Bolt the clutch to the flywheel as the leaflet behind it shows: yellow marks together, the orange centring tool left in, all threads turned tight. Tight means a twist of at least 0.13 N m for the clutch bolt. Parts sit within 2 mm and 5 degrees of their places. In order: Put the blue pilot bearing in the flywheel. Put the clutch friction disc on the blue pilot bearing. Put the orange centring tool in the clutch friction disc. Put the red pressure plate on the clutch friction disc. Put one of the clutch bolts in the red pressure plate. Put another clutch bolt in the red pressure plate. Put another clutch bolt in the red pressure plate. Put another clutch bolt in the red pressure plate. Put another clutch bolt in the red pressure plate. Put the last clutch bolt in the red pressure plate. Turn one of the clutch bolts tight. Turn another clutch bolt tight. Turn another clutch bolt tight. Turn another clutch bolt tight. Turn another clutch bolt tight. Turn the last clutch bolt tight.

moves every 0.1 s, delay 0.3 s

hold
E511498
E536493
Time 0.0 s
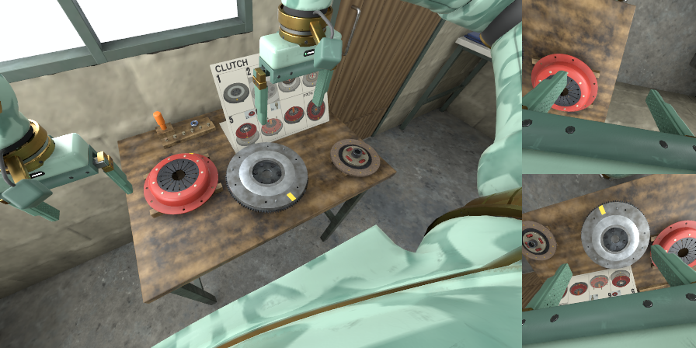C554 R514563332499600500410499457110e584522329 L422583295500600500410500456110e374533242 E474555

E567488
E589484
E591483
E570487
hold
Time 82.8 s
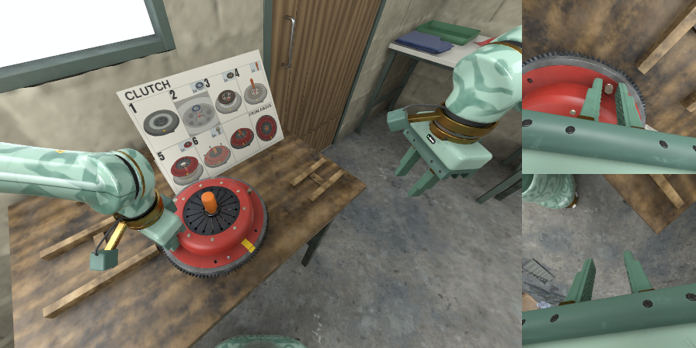C550 R572581313500600500494500600040e627539268 L449609295500600500413500549020e381533284 E500550

L455498544500516500500
L451500548501518500500
L452500549501518500500
L453500550501518501500
L455500552501518501500
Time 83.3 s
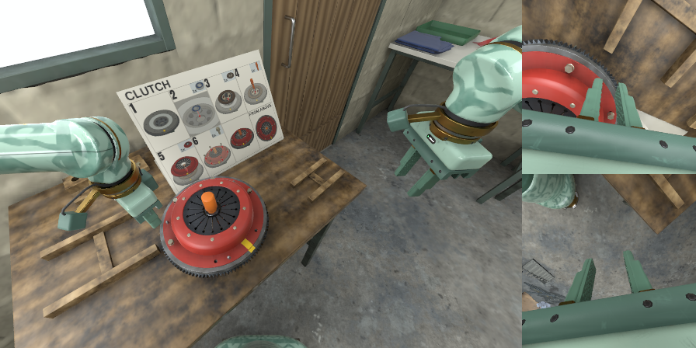C550 R572581313500600500494500600040e627539268 L434603310501600499425501566020e373533273 E500550

L457500555501519501500
L459500556502519501500e514503520
L461503557502519501500
L467511550502518501500
L475524539501516501500
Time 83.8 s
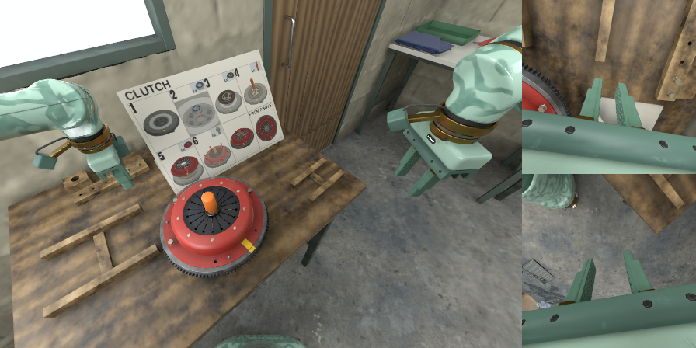C550 R572581313500600500494500600040e627539268 L410604337501600499451501587020e376536277 E500550

L484530526501513501500
L491529516502509501500
L496521508502506501500
L499510503
hold
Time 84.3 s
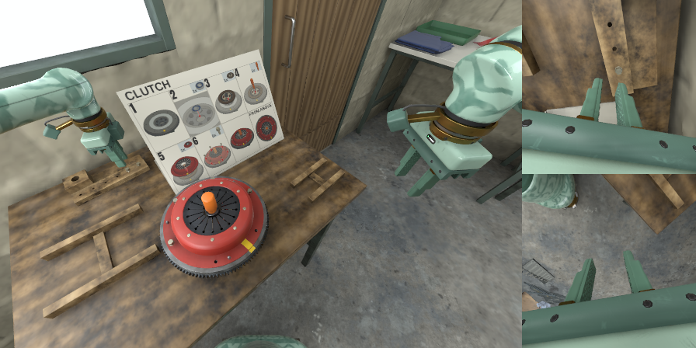C550 R572581313500600500494500600040e627539268 L396613357501600499476501597020e386544288 E500550

hold
hold
L500505500
L501509499
L501511499
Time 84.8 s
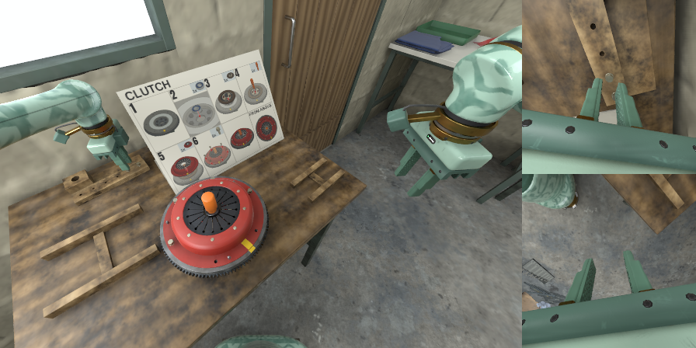C550 R572581313500600500494500600040e627539268 L395617358500600500480500598020e387545289 E500550

L500508499
L500505500
L500501500
hold
hold
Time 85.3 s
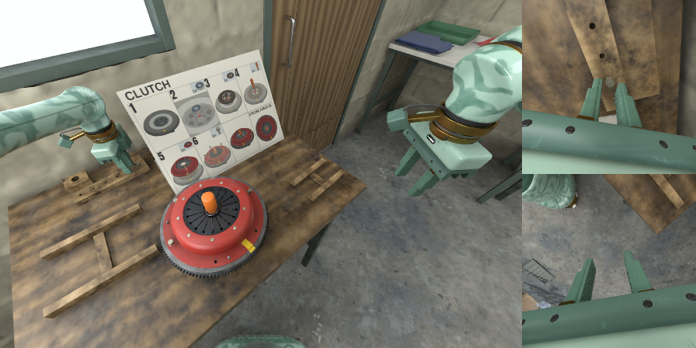C550 R572581313500600500494500600040e627539268 L396621358500600500480500598020e388547289 E500550

hold
L500500500500500500480
hold
hold
hold
L500496499
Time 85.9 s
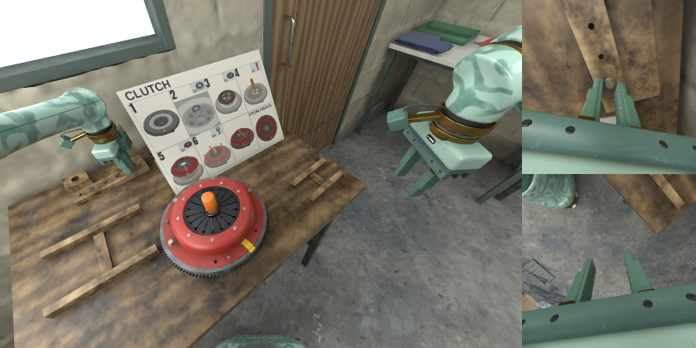C550 R572581313500600500494500600040e627539268 L396622358500600500480500598009e388548289 E500550

L501482498
L502464497
L505449492500501500500e487472491
L510440485499502500500
L514438478499502500500
L518443473499502500500
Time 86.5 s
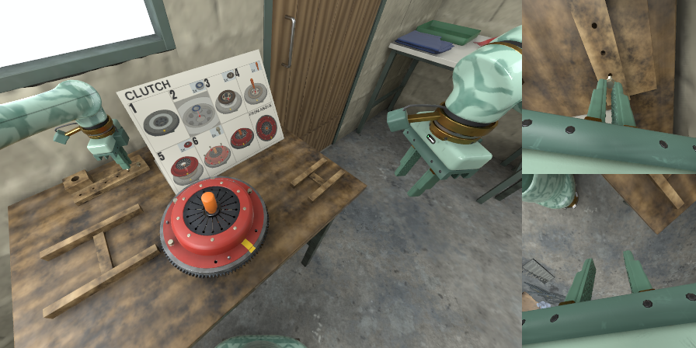C550 R572581313500600500494500600040e627539268 L397609357500600501480499598009e384541287 E500550

L526459462498503500500
L534476452498503499500
L538491445498502499500
L540497443499502499500
L543500445498503500500
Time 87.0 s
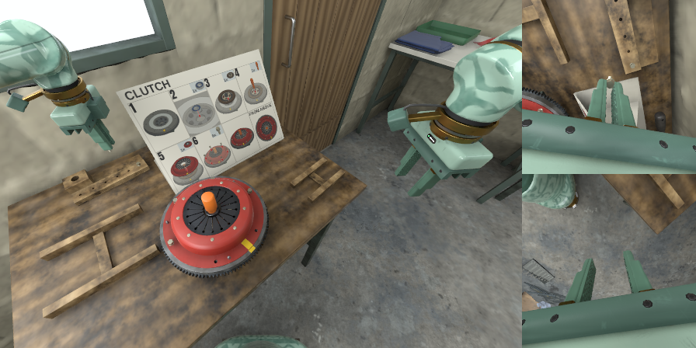C550 R572580312500600500494500600040e627539268 L406586343499600501484499599009e376529276 E500550

L546500449498503500500e500490498
L551500455e508490510
L557500461499502499500e516489521
L561500470499503499500
L564500478499503499500
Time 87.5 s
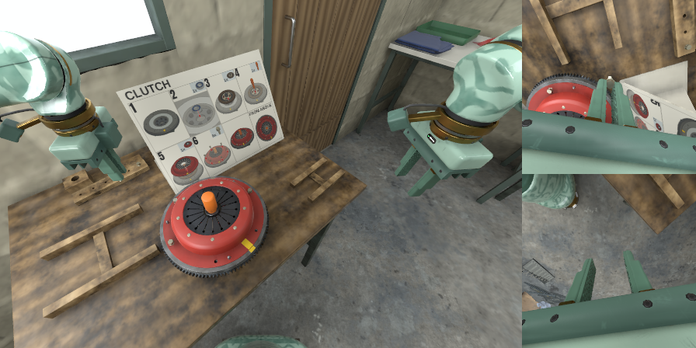C550 R572581313500600500494500600040e627539268 L428584317499600501488499599009e373526273 E500550

L567500486499503500500
L568500491
L569500495500502499500
L569502496500503499500
L564510496500503499500
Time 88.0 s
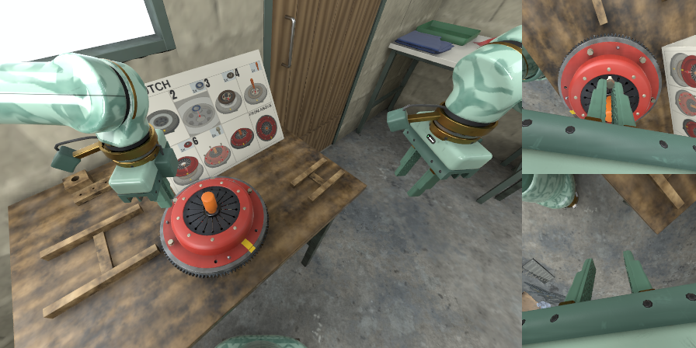C550 R572581313500600500494500600040e627539268 L460584305499600500493500600009e394519293 E500550

L558521496
L542533497501502498500
L526540498501502498500
L512537499
L506528499500501499500
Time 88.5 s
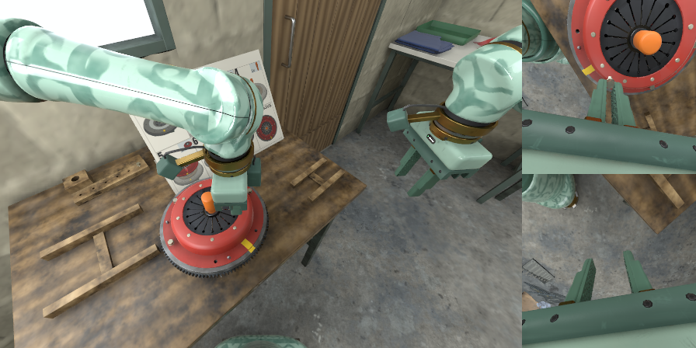C550 R572581313500600500494500600040e627539268 L492590303499600500497500600009e424522306 E500550

L502516499
hold
hold
hold
hold
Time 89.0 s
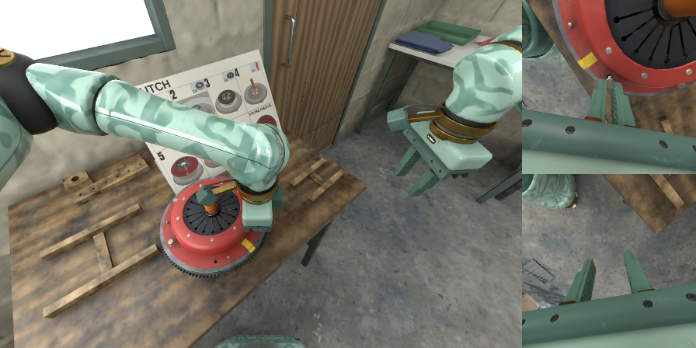C550 R572581313500600500494500600040e627539268 L497604303500600500499500600009e428531307 E500550

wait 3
L501500498
L501502498
L501504498
L500505499
L500506500
L500506500
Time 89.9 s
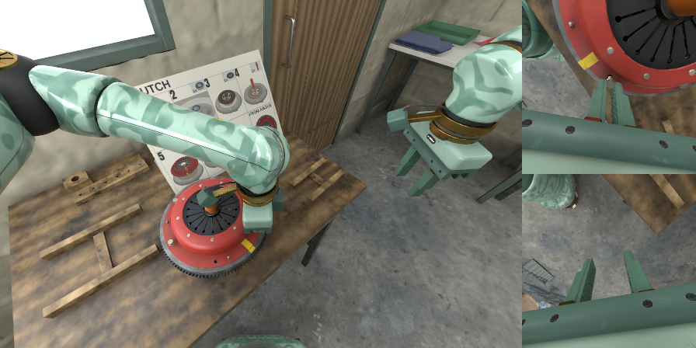C550 R572581313500600500494500600040e627539268 L497605303500600500499500600009e428531307 E500550

L500506499
L500505499
hold
hold
hold
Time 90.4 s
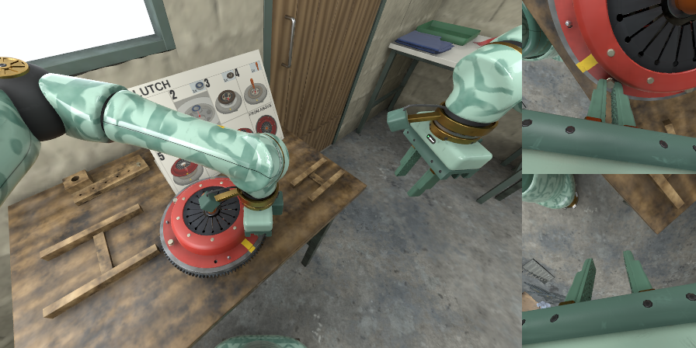C550 R572581313500600500494500600040e627539268 L497608303500600500499500600009e428533308 E500550

L499500499500500500511
hold
hold
hold
L499490500500502500500
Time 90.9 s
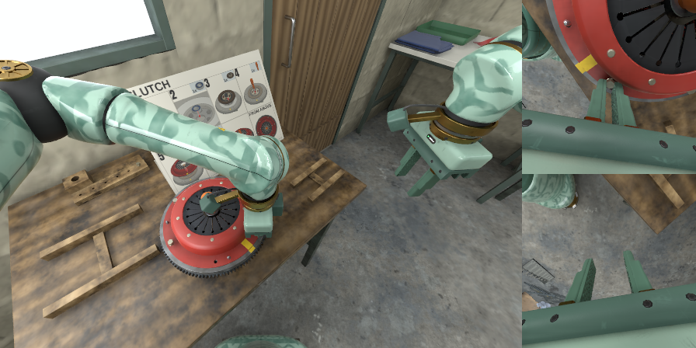C550 R572581313500600500494500600040e627539268 L497609302500600500499500600020e428534308 E500550

L497475501500505501500
L490459503500511501500
L482449506500519502500
L469451510500525503500
L455463515500528503500
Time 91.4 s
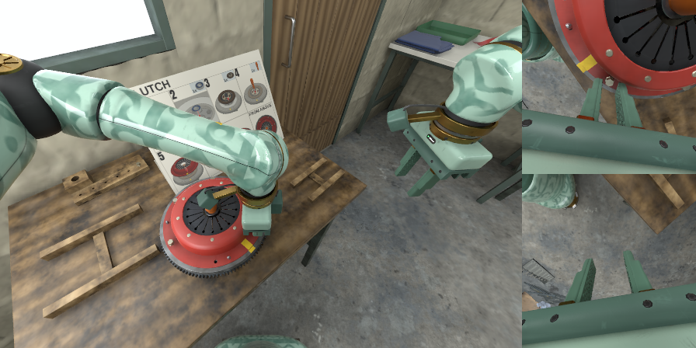C550 R572581313500600500494500600040e627539268 L496602303499600500504500600020e426527307 E500550

L445477519500528503500e447503483
L439490521501528503500e444512479
L437498522501527502500e447516475
L437500522502526502500e449518471
L437500522502526503500e454519469
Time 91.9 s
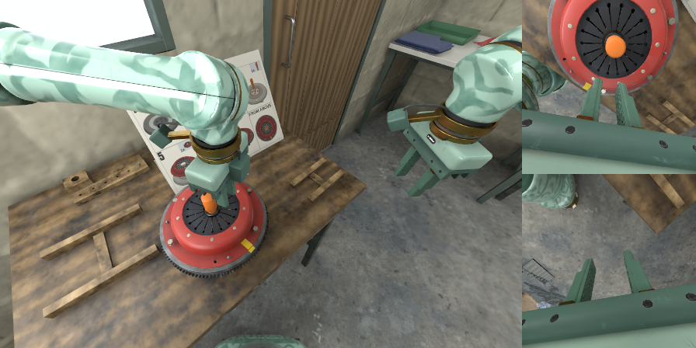C550 R572581313500600500494500600040e627539268 L476583310497600502547500588020e404523299 E500550

L437500523502526503500e460519468
L437500524502526502500
L437501526502526502500
L441500530503527502500
L445500537503527501500
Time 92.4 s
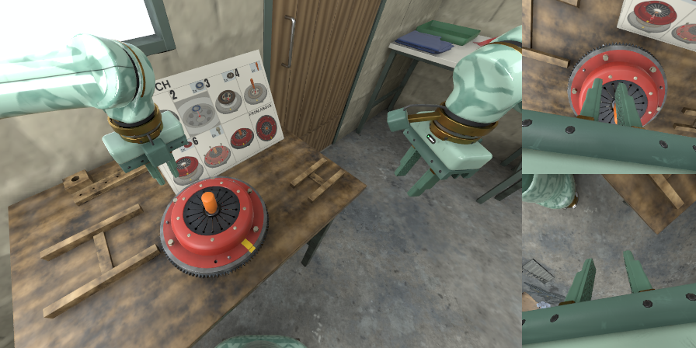C550 R572581313500600500494500600040e627539268 L440583323496600508585500553020e381532283 E500550

L450500544503527501500
L456500550504527501500
L461506552504528501500
L466517550504529501500
L474534540504526500500
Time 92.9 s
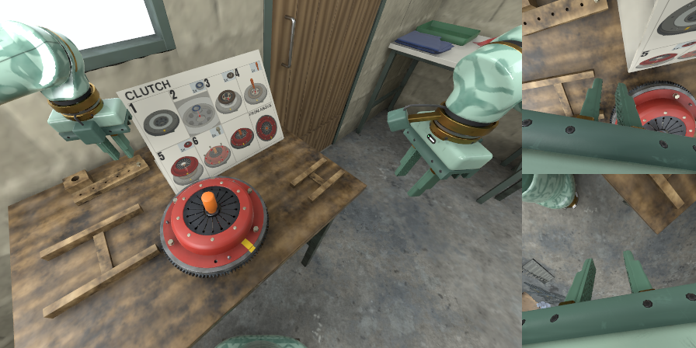C550 R572581313500600500494500600040e627539268 L415583340499599512599500513020e375539276 E500550

L484551526504519500500
L491557514503511501500e507524502
L494554508
L496544506
L497535504501500500500
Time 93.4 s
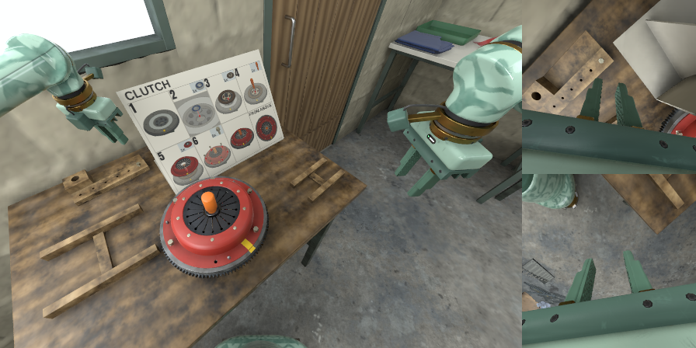C550 R572581312500600500494500600040e627539268 L402599360505599515596499471020e381550282 E500550

L499522503
L499510501
hold
L500500499
hold
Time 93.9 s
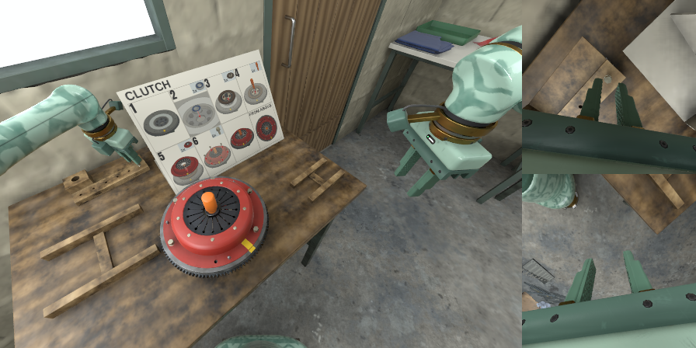C550 R572581313500600500494500600040e627539268 L400617362505599516595500469020e384557283 E500550

L500503499
L499507499
L498510499
L499510500
L500507500
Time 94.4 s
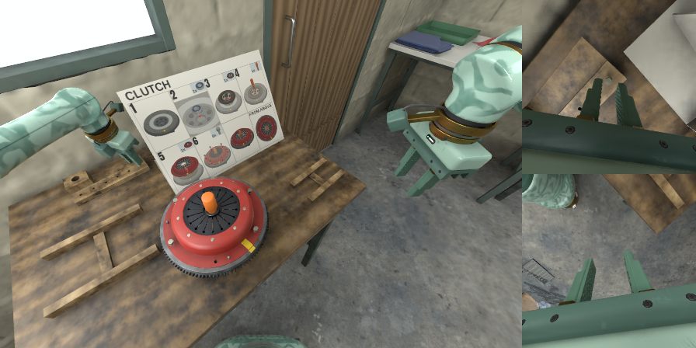C550 R572581313500600500494500600040e627539268 L400618362505598517595500469020e384557283 E500550

hold
hold
hold
L500499499500500500480
hold
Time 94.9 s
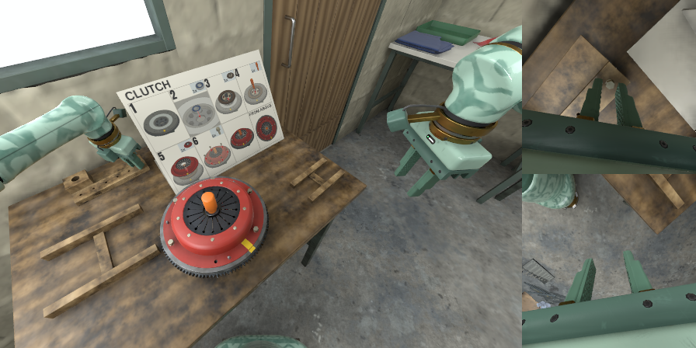C550 R572581313500600500494500600040e627539268 L400622362505598517595500469020e385559283 E500550

hold
L500500500
L500491499
L500475499500499500500
L502458494500496500500
L506447487500492500500
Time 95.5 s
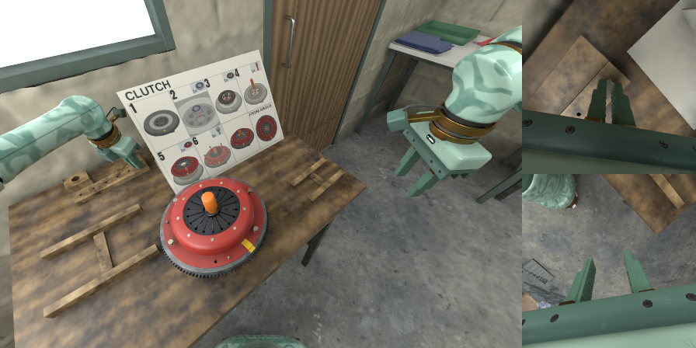C550 R572581313500600500494500600040e627539268 L400621362505599516595500469009e384558283 E500550

L511446477499489500500
L516451466499488499500
L521466455499487499500
L525482447498487499500e480484474
L528495443498488499500
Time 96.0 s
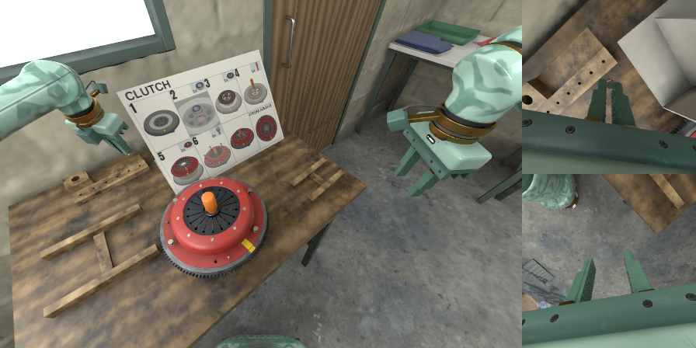C550 R572581313500600500494500600040e627539268 L404596354503598518599501483009e376548277 E500550

L531500442498488499500
L534501443498488500500
L539500445498488500500
L543500450498488500500
L547500455498488500500
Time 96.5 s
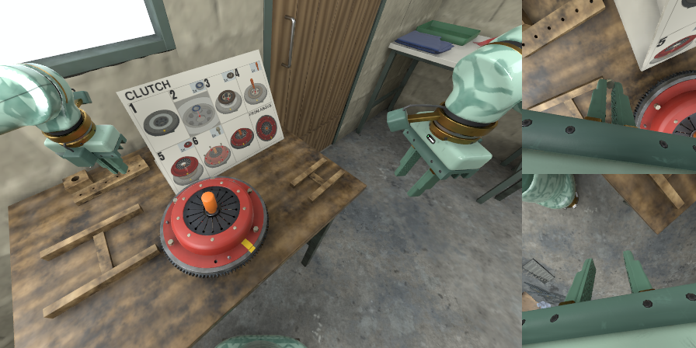C550 R572581313500600500494500600040e627539268 L419592326499598519600500505009e369543265 E500550

L550501459499488500500
L554501462499489500500
L556500464499489500500
L556500467499488500500
L555500468499488500500
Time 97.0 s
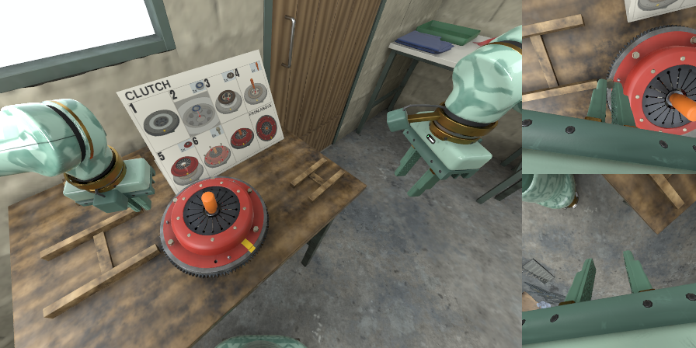C550 R572581313500600500494500600040e627539268 L443592304495598518597500526009e376541278 E500550

L555500467499489500500
L547508471500489500500
L533522479500490500500
L519530488499492499500
L508528494
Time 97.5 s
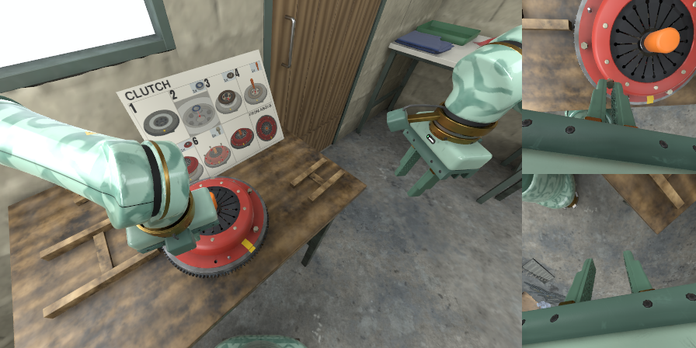C550 R571581313500600500494500600040e627539268 L471593288491598516589500545009e408533302 E500550

L503519498
L501509499
hold
hold
hold
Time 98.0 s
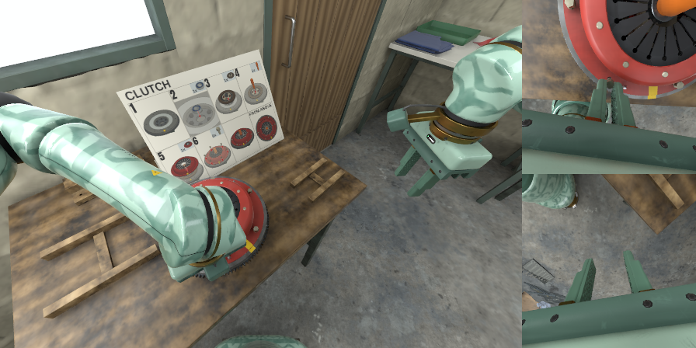C550 R572581313500600500494500600040e627539268 L476604285491598515586500551009e415541305 E500550

L500501500
L500503500
L500505499
L500505499
L500506499
L500506500
L500506500
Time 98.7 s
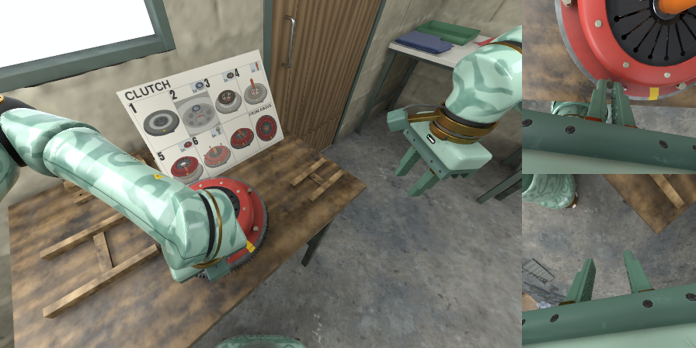C550 R572581313500600500494500600040e627539268 L476606285491598515586500551009e415543305 E500550

L500505500
L500503500
hold
hold
L501500500500500500511
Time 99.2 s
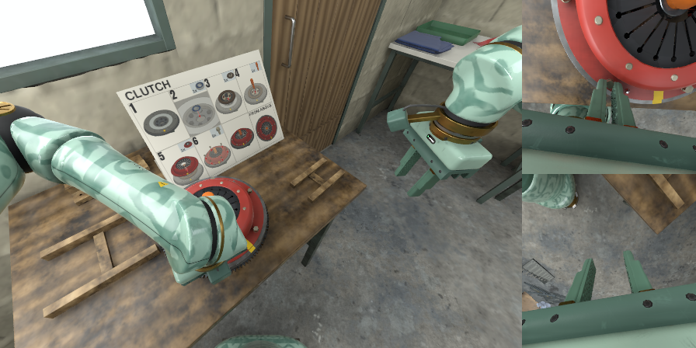C550 R572581313500600500494500600040e627539268 L476609285491598515586500551009e415545304 E500550

hold
hold
hold
L498491500
L497476501500500499500
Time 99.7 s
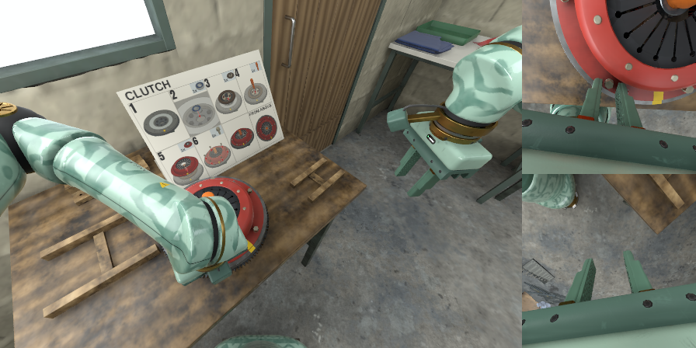C550 R572581313500600500494500600040e627539268 L476609285491598515586501551020e416545304 E500550

L493460503499500499500e486469497
L486449507497500499500e475463490
L477448513496499498500
L466455519495499497500
L456469524495500497500
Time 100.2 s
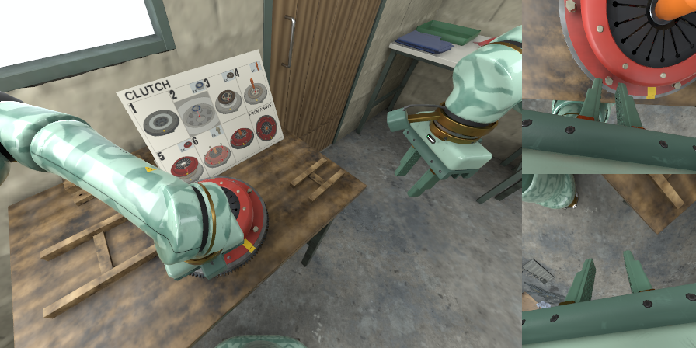C550 R572581313500600500494500600040e627539268 L474597286492599514586500551020e410534303 E500550

L450484528496500498500
L446495531496500498500
L446500532496500498500
L449501530497500499500
L454500526498500499500
